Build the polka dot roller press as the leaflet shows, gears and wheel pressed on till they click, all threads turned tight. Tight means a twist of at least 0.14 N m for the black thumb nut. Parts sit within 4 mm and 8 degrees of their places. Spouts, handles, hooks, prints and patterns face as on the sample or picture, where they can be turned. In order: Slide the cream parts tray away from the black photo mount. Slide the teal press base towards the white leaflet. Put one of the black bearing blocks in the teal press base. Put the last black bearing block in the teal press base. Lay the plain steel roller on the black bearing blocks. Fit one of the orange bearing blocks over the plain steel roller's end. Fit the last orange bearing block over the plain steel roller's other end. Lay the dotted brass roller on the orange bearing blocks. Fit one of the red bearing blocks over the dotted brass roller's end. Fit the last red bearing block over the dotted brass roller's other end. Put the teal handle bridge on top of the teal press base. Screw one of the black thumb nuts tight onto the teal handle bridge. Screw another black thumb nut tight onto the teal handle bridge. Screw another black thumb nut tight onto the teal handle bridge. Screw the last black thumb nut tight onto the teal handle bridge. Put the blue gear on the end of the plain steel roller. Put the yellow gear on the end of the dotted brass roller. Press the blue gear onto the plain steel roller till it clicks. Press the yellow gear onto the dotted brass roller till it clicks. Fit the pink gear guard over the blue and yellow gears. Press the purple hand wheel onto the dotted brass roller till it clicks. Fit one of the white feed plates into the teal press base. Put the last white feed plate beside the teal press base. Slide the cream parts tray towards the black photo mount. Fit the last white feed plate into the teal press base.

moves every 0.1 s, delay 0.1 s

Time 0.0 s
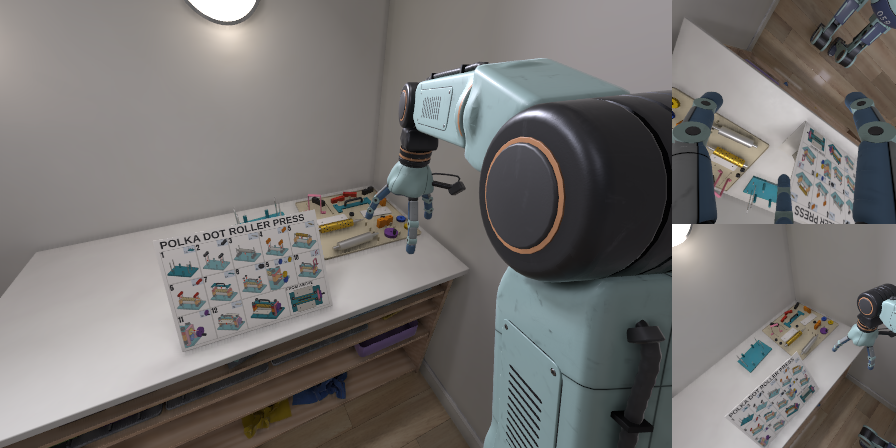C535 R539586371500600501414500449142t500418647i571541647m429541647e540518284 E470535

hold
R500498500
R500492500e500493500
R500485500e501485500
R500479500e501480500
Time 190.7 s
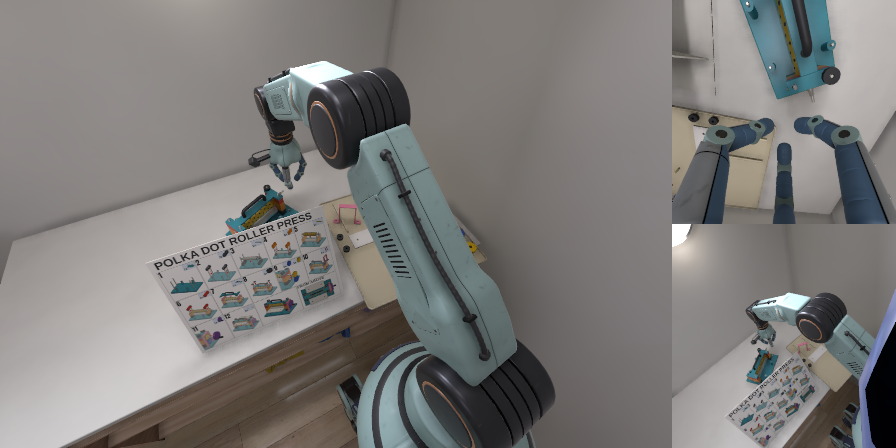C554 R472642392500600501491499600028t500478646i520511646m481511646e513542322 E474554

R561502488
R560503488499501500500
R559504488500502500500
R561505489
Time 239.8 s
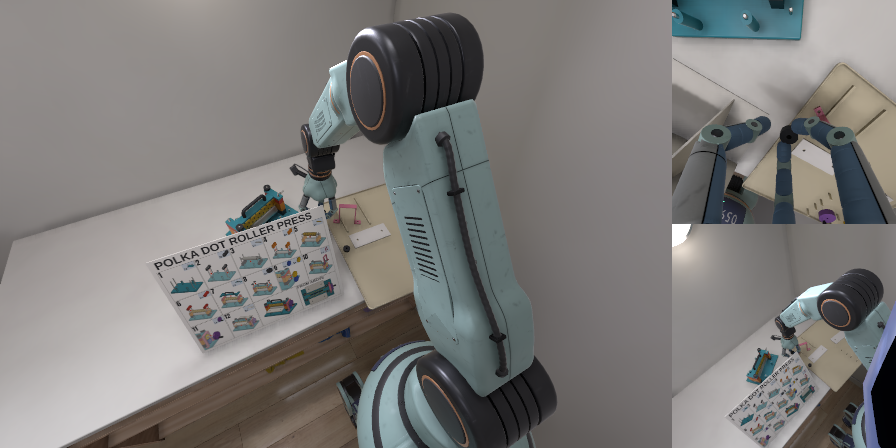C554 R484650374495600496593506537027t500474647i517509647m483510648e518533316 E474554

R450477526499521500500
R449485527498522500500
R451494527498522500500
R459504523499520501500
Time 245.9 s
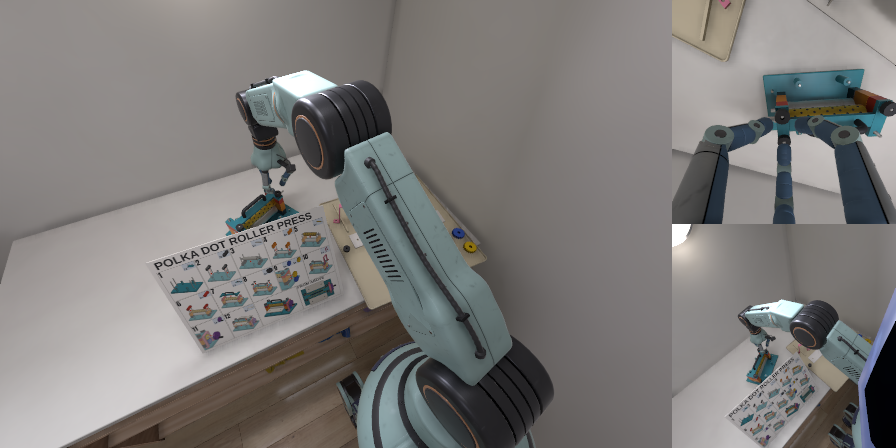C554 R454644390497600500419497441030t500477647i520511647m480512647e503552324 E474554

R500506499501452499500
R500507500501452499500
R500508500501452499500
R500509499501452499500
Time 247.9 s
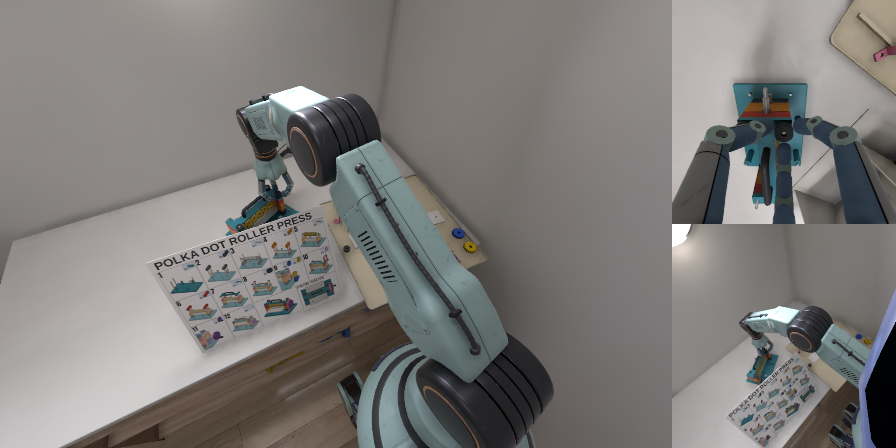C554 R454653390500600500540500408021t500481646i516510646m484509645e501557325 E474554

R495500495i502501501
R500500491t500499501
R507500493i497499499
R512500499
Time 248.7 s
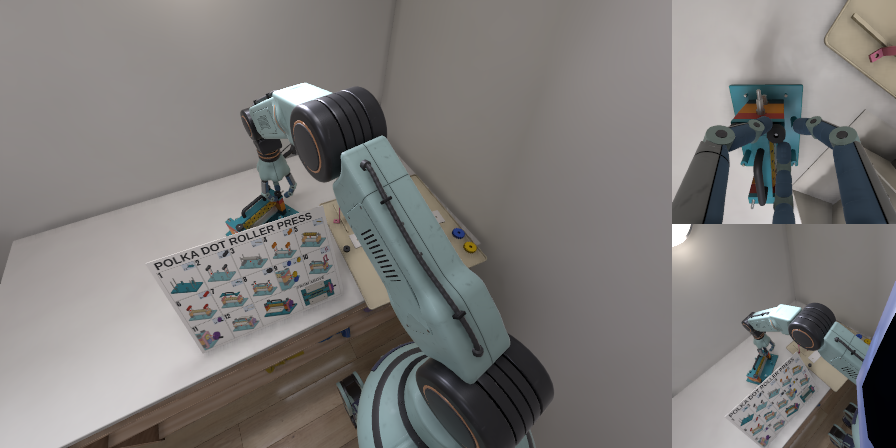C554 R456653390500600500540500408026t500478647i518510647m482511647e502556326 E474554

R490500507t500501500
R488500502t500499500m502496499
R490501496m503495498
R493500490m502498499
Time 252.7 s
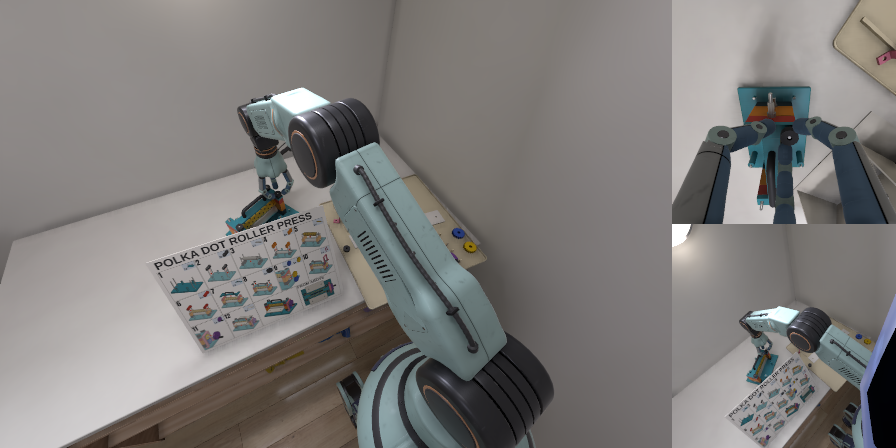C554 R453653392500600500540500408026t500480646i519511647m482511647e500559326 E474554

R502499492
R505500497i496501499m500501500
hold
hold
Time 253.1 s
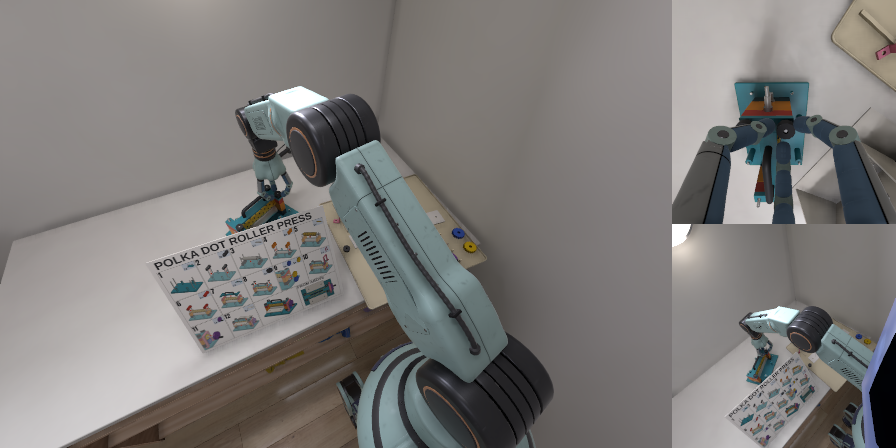C554 R454653390500600500540500408025t500480646i518511647m482510646e501556325 E474554

Ri500500499
Ri501500500
Ri501500500
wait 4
R497500499
R493500498
R496500495
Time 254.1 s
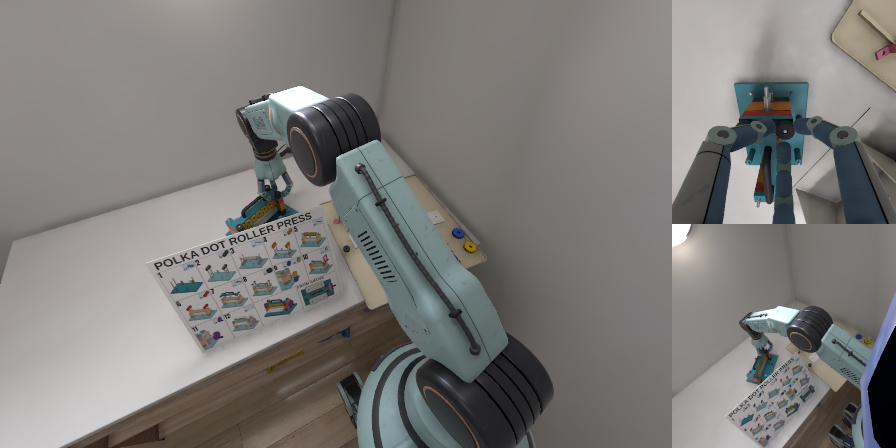C554 R452653390500600500540500408027t500480646i520511647m482510647e500557325 E474554

R501501491
R507501493i496499499
R511500499i498500500
R512500505
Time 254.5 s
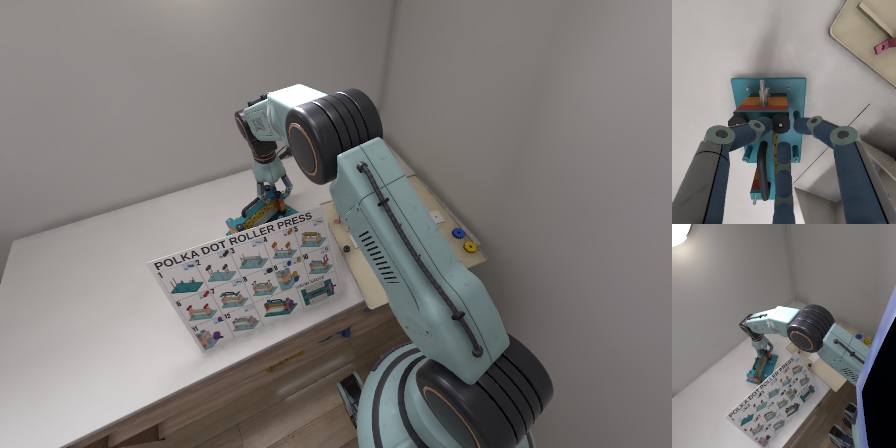C554 R454653388499600500540501409029t500474648i518510646m482510647e502553324 E474554

R510501509t500506498
R503501511t500507498
R495500511
R490500508t500501500
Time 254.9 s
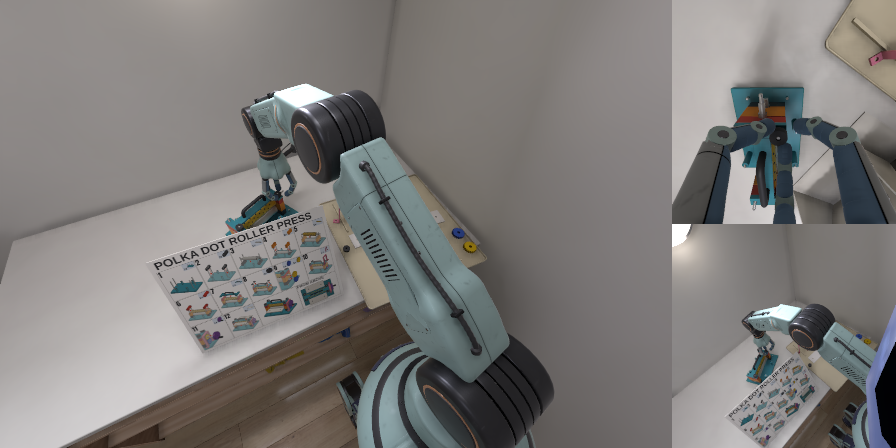C554 R455653392500600500540500408027t500481646i518511647m480514648e502557326 E474554

R488501503t500499500m502495499
R490501495
R493500490
R498500488m501500500
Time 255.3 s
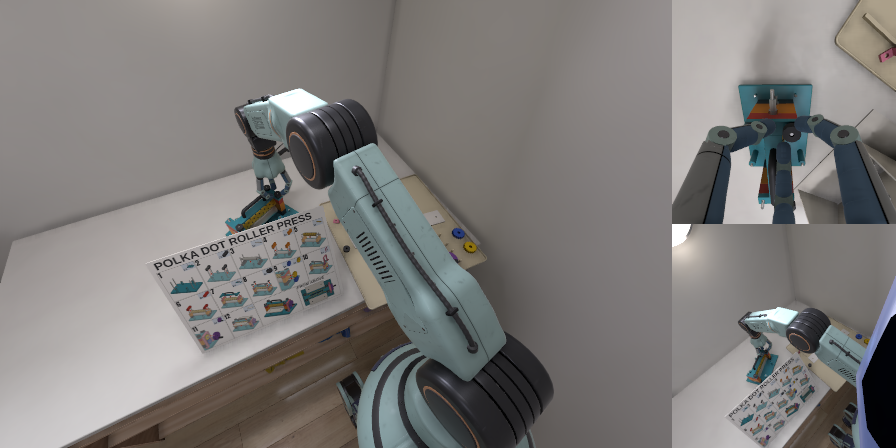C554 R451653390500600500540500408028t500480646i524510648m482510647e500558325 E474554

R503500488t500499500i493500498m500501500
R508500493i493499498
R512500499i497499499
R513501505t500502500
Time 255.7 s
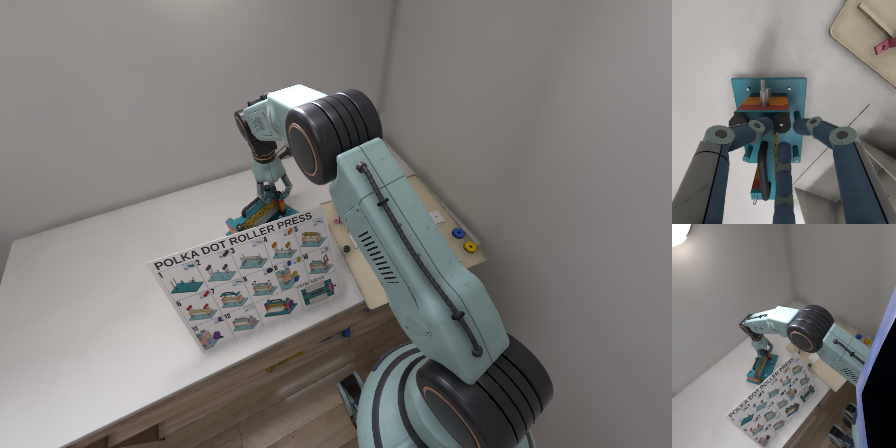C554 R454653388499600500540501409028t500475647i517510646m482511647e502554324 E474554

R509500509t500505499i501500500
R502500511t500506499
R495500511t500503499
R490501507t500500499
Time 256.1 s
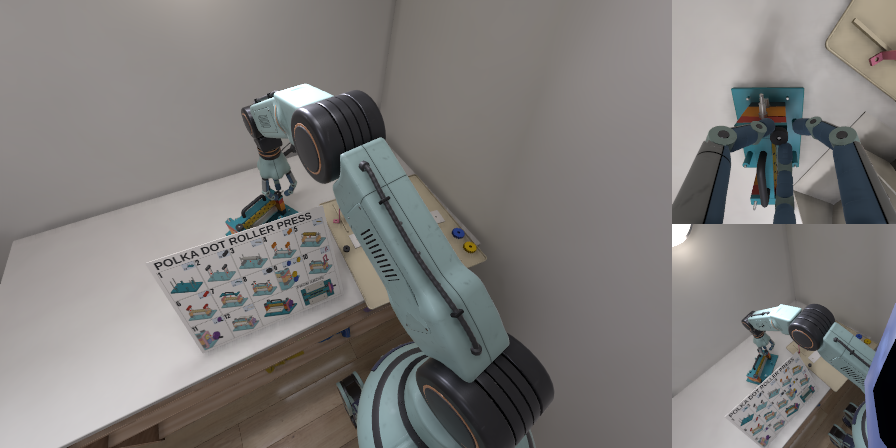C554 R455653392500600500540500408027t500480646i518510646m480515648e502557326 E474554

R488501502t500499500m501495499
R490501495m502494498
R493500490m501498499
R498500488
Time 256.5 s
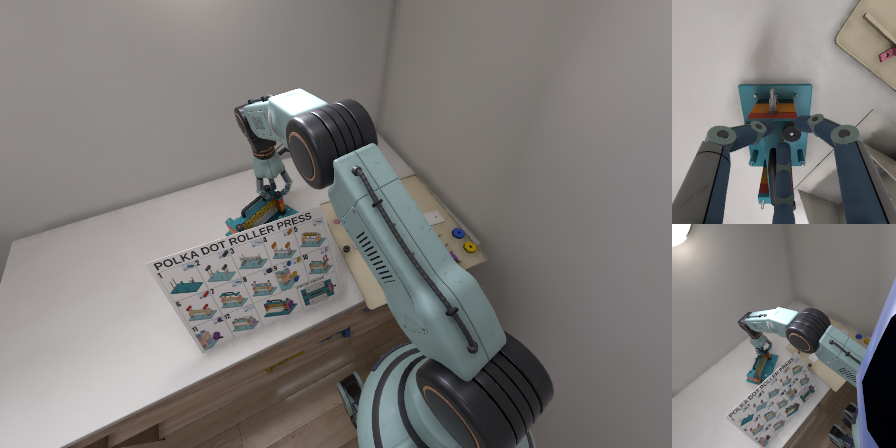C554 R451653390500600500540500408029t500479646i524510648m482509646e500558325 E474554

R503500488i493501499
R509500493i493500498
R512500499i496500499
R512500505i499500500
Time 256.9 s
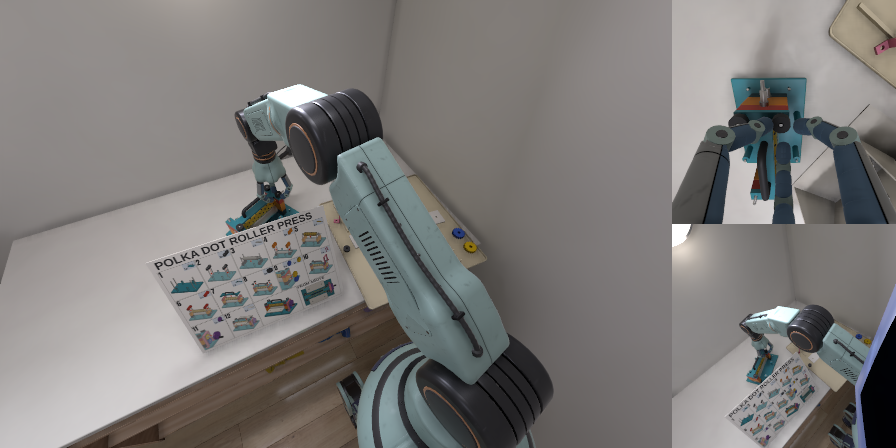C554 R454653388499600500540501409028t500475648i517511646m482510646e502554324 E474554

R509500509t500505499i501500501m500501501
R502501511t500506498
R495501511t500503499
R490501507t500500499
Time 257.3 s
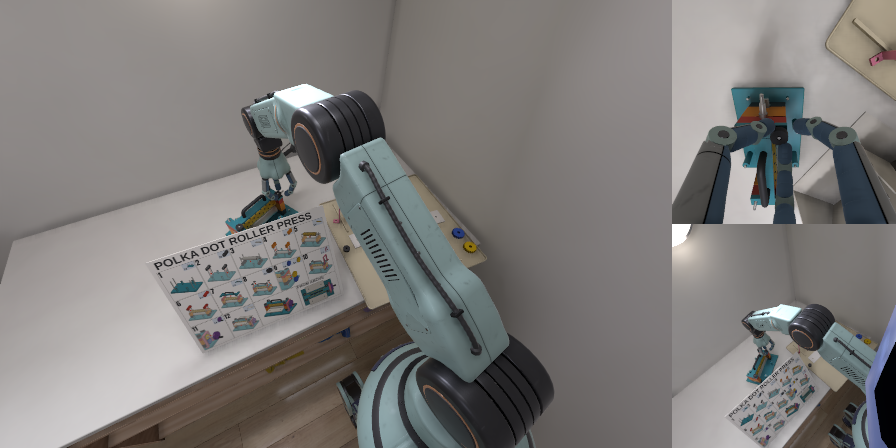C554 R455653392500600500540500408027t500480646i518511647m481514648e502557326 E474554

R488500502t500499501m502495499
R490501495
R493500490t500499500m501498499
R498500488i496500499
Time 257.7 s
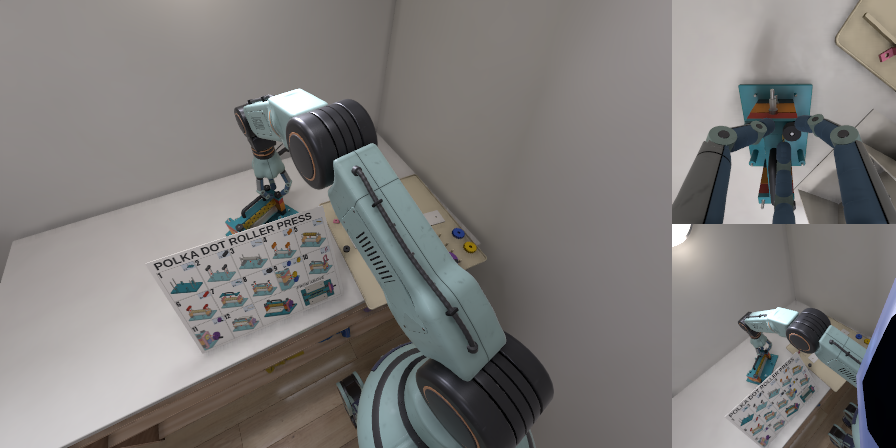C554 R451653390500600500540500408029t500479647i524510648m482510647e499558325 E474554

R504500488i493500498m500501500
R509500493i493500497
R512500499i496500498
R512501505t500503500i500499500
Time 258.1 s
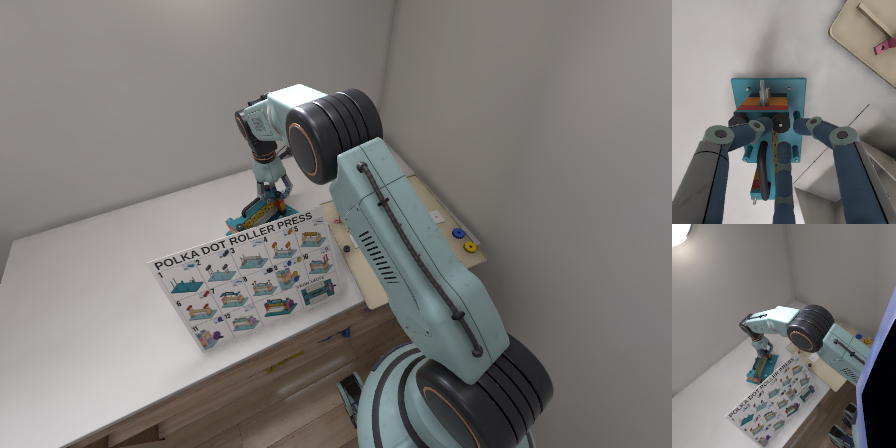C554 R454653388499600500540501409027t500475647i516511646m482511647e502553324 E474554

R509501509i501500501
R501501509t500506499
R494500506i501500500
R493500501t500500499m500498500
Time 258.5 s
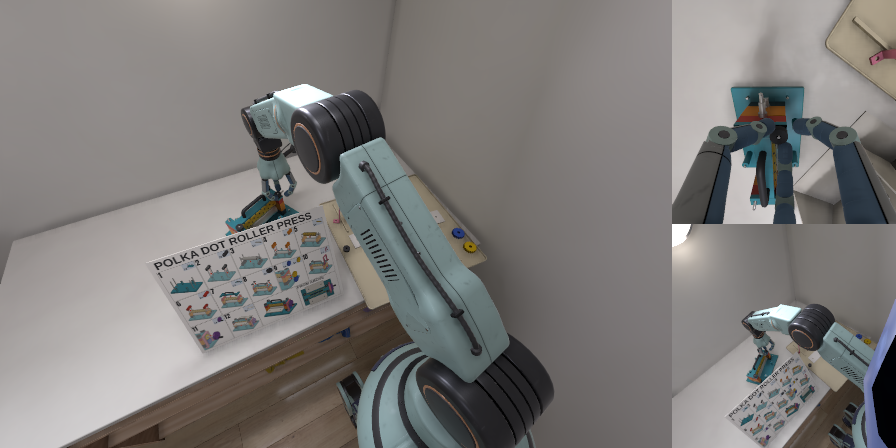C554 R455653391500600500540500408025t500481647i518511646m483514647e502556326 E474554

R495500497t500499500
hold
R499500498
hold
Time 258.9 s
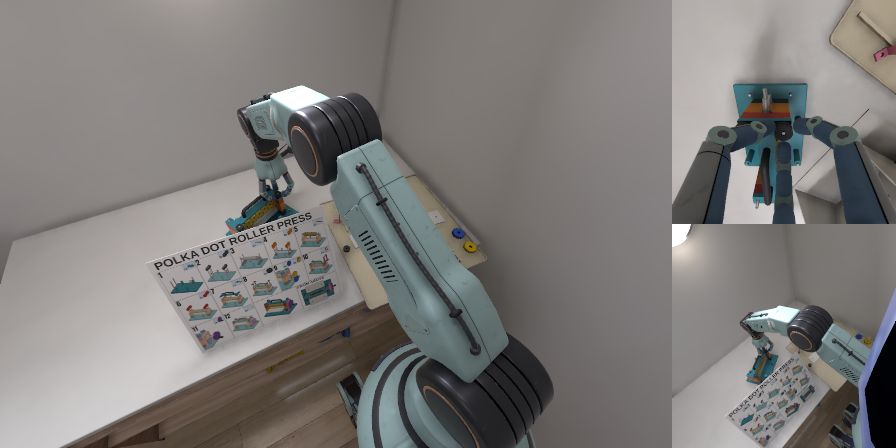C554 R454653390500600500540500408025t500480647i518510646m482510647e501556325 E474554

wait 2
Rt500505500i496498500m505497500
R500501500
R499502499t500501500m505497500
Rt500499499i501500500m505497499
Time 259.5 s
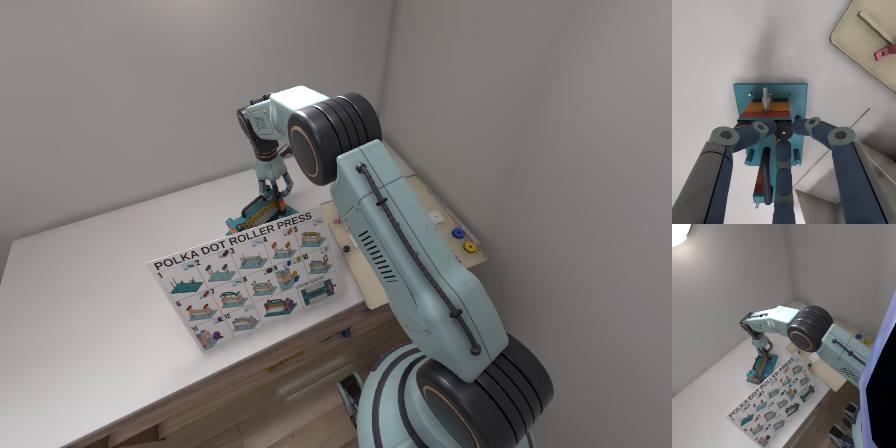C554 R454653390500600500540500408019t500482647i516509647m486508647e501556325 E474554

R500501499t500506498i495497498m505497498
Rt500513495i487493493m512493493
Rt500519492i479489488m518490488
R500501500500504500500t500519490i478488487m520489486
R500501500500524500500
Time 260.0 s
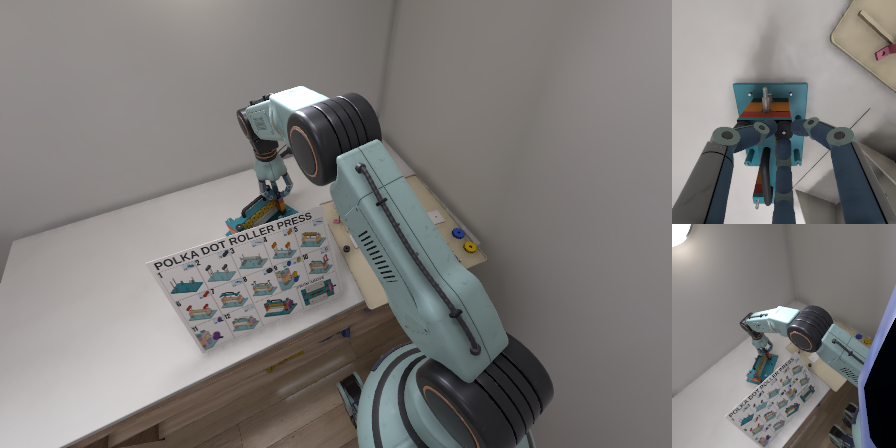C554 R454653390500600500538500407016t500483647i515509646m488507646e501556325 E474554

R500500500500545500500i480488488
R500500500500554499500t500518491m518487488
R501500500500557499500
R501501500500558500500i478491487m515485488
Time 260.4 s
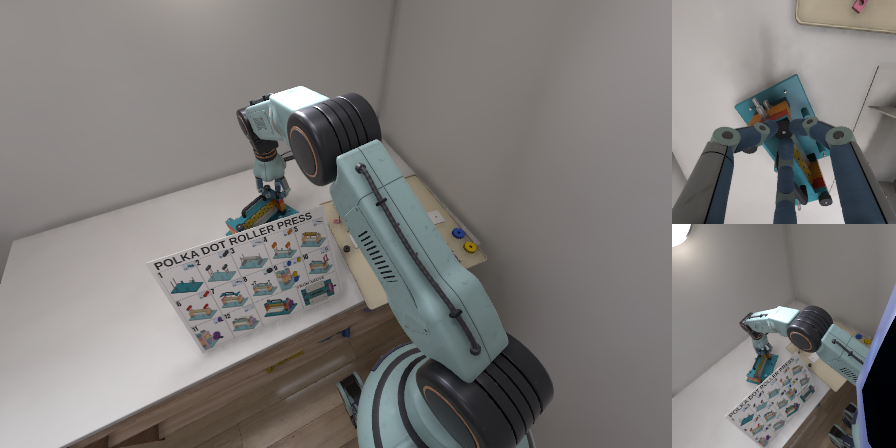C554 R453653390500600500464500407015t500483646i516506646m491509645e501556325 E474554

R502501500500557500500
R502501499500557499500i477493488m513483489
R502501499500557499500
R502501498500558500500i475495487m511480489
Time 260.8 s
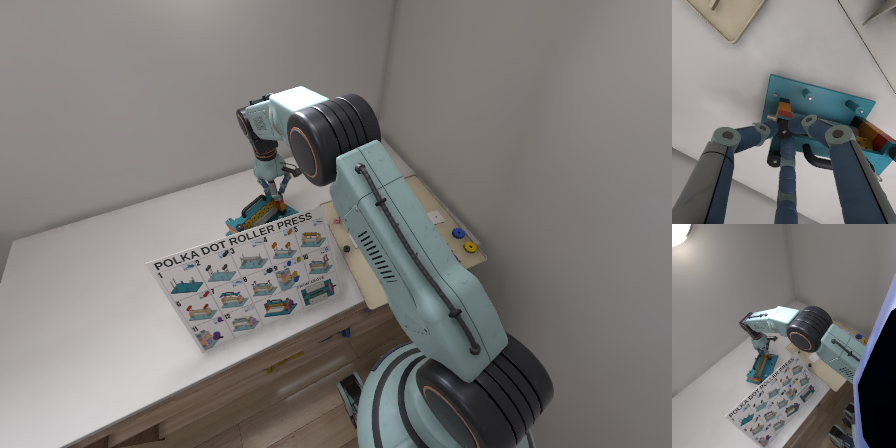C554 R453653390500600501410500456015t500484646i517504646m493511645e501557325 E474554

R503501497500554500500t501517491i474497487m508479489
R502503496499534500500t501513494i477502490m502480493
R501504499499513500500t500507496i483498492m511487491
hold
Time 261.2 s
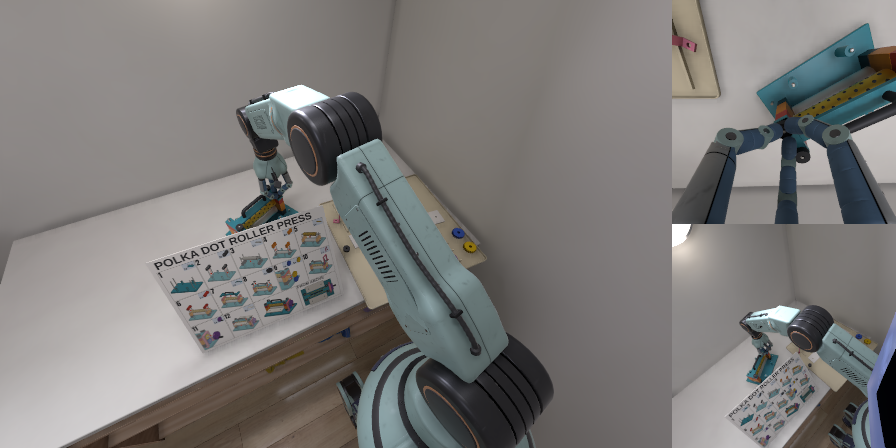C554 R454652391500600501401500517010t500490644i515501645m493511645e501556325 E474554

Rt500509496i482497491m513485490
R500505499499502499500t500510495i480497490m513485489
R501505499499512499500i479496489m514484488
R501505499500523500500
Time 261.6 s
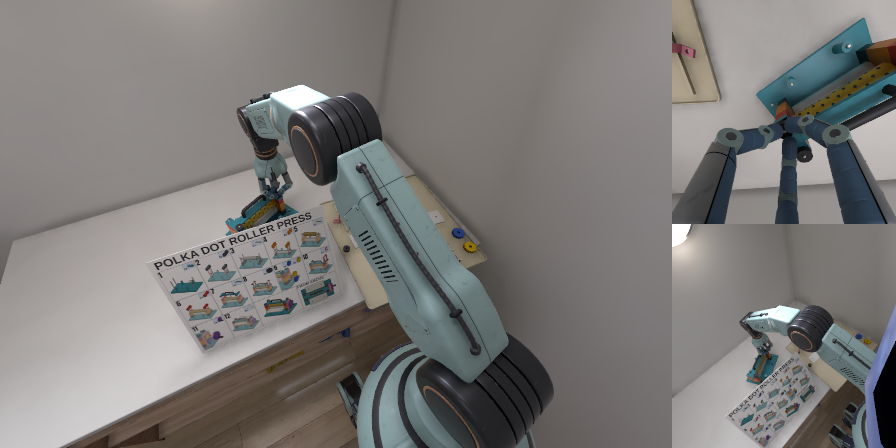C554 R454652391500600500402500520010t500490644i516501645m494512645e501556325 E474554

R501505499500528500500
R501505499500529500500
R501504500500530500500
R501504500500527500500
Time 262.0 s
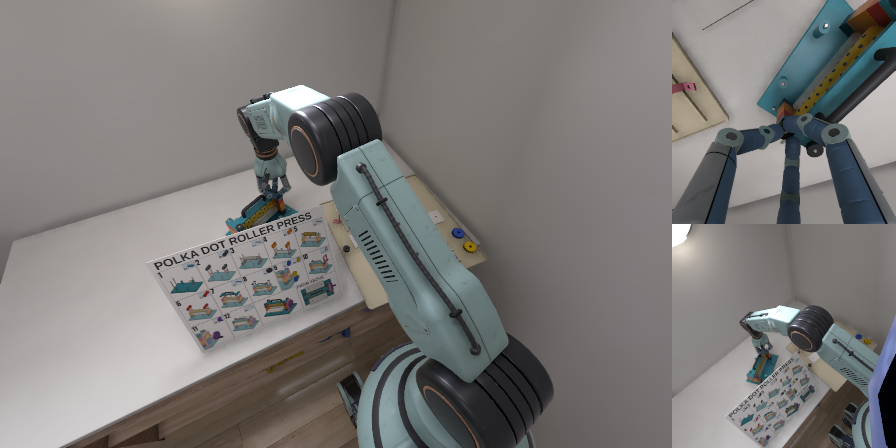C554 R454652390500600500422500563011t500491643i515497644m498516644e501556325 E474554

R501504500500517500500
R500504501500506500500
hold
hold
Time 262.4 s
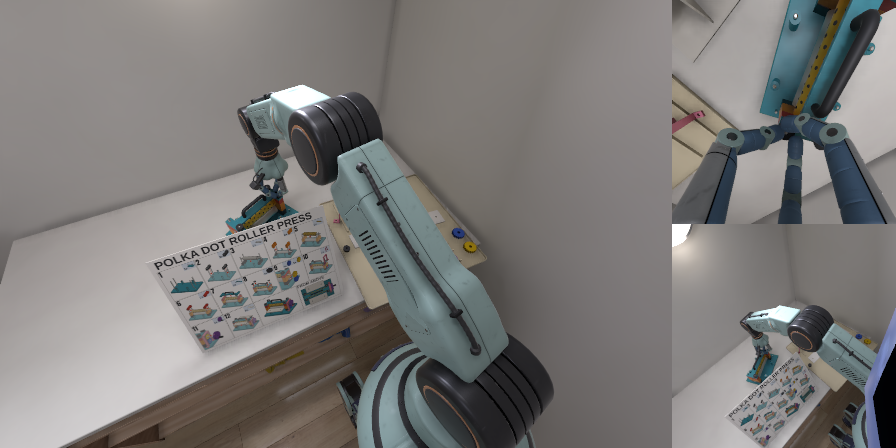C554 R454652390500600500433500574011t500492642i515495643m499517643e501556326 E474554

Ri481499490m510481490
Rt500503498i486502493m505484493
Rt500493502i496508499m493491499
Rt500487504i505513503m484496503
Rt500485505i507515504m481497504
R501503500t500484506i507515504m482498504
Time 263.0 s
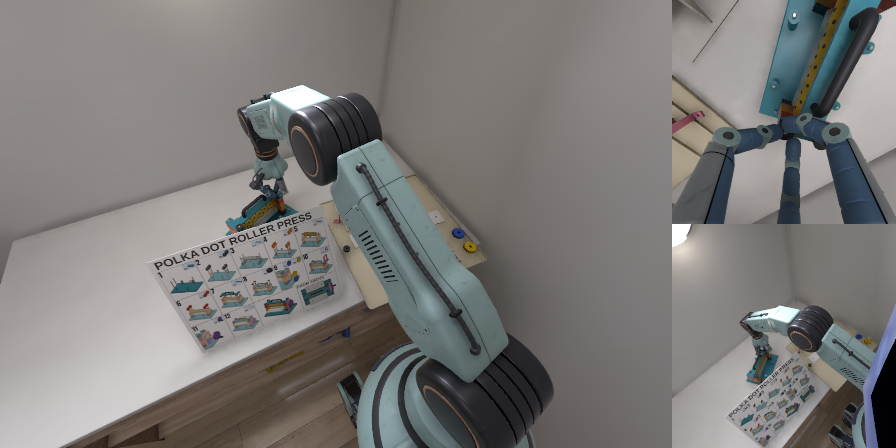C554 R454653390500600500433500574020t500482645i517504645m487513645e501556326 E474554

Rt500494502i506511503m488498502
Rt500499500i503510502m497499501
R500500500500497500500t500502499m501499500
R499498500500484500500m503500500
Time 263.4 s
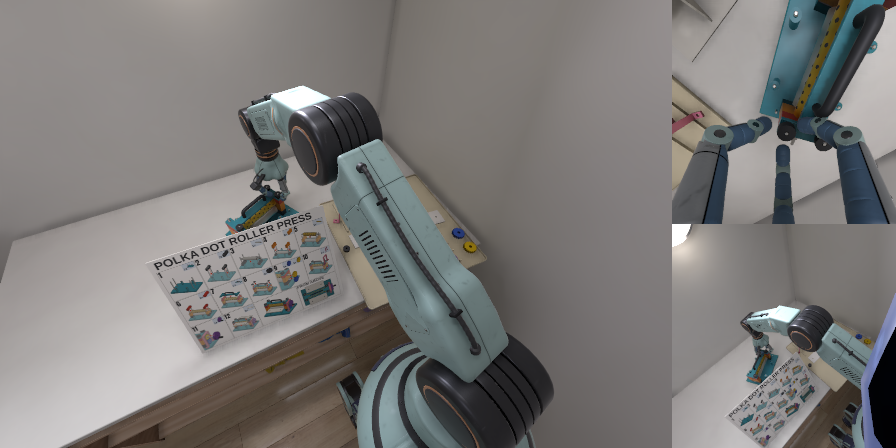C554 R455653390500600500431500573034t500476647i521516647m478512647e501556325 E474554

R499496500500469500500i500500501
R499499500500461500500i500499500
R498504499500463500500i502496500
R498504499500477500500i502498500
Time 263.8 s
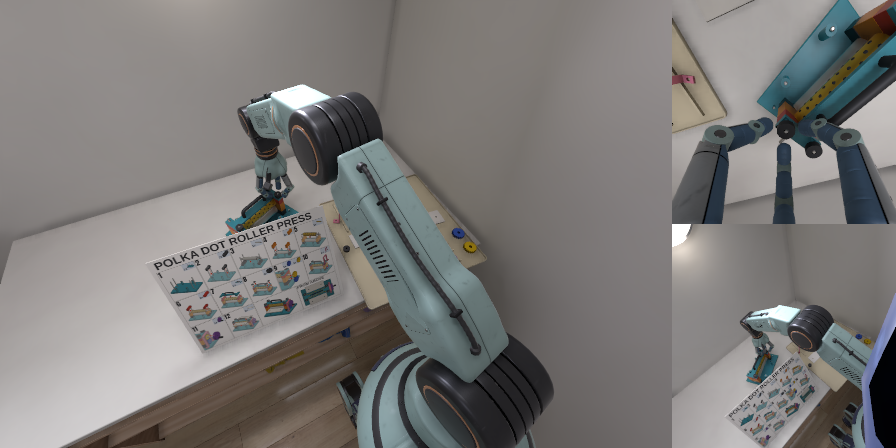C554 R454653390500600500405500530031t500477646i520516647m480512647e501556325 E474554

R499501500500492500500i501496499
Ri499497499
hold
Ri499499500
hold
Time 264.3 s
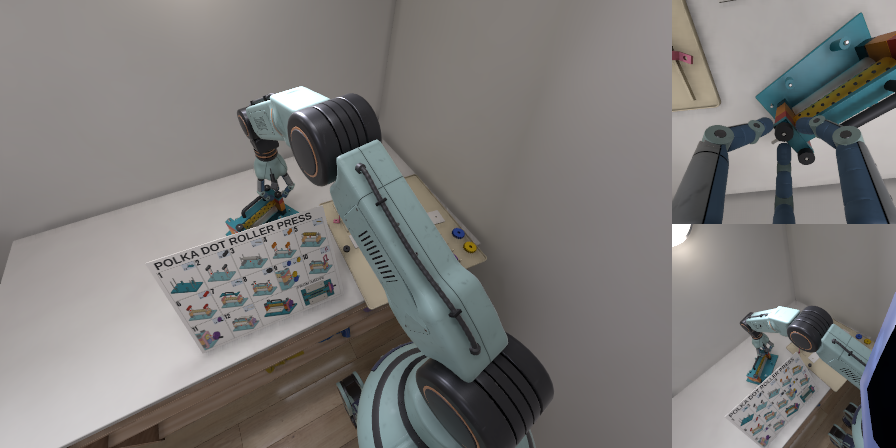C554 R454653390500600500403500523030t500477646i520512647m480512647e501557325 E474554

Ri500499500
hold
R501501500t500505500i496497500m505497500
hold
R500502500t500505500i496497500m505497499
Rt500505500i495497500m505497499
R500501500500504500500t500505500i499500500m501499500
